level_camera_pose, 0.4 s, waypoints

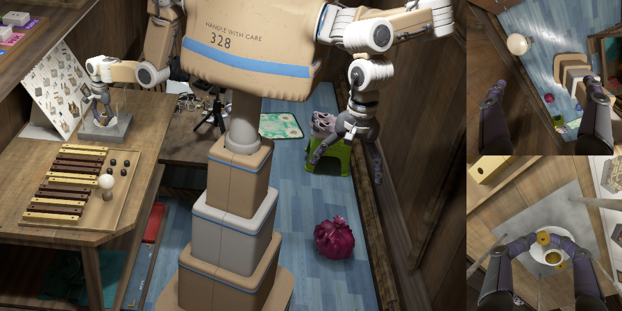R -437 1047 1675, -1 100 -1, -82 0 57, 17, tips 0 -19 145, 0 14 145. L 302 646 893, 0 100 0, -92 0 40, 126, tips 0 75 146, 0 -74 147. Base. Camera 1113, 4 57 82, 100 -7 0
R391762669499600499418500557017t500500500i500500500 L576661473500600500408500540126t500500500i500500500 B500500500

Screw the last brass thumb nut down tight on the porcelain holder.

R391762668500600500402500517021t500498500i500501500 L576662473500600500408500540126
